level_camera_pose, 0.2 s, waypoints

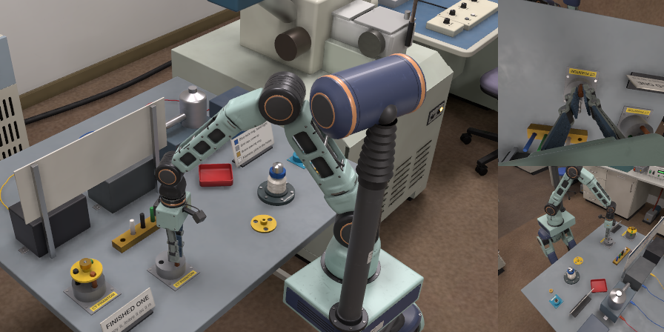R -159 1235 1272, 0 100 0, -29 0 -96, 13. Base. Camera 1317, 2 59 80, 100 -3 0
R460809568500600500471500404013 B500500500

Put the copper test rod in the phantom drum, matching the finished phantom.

R460809568500600500470500404023
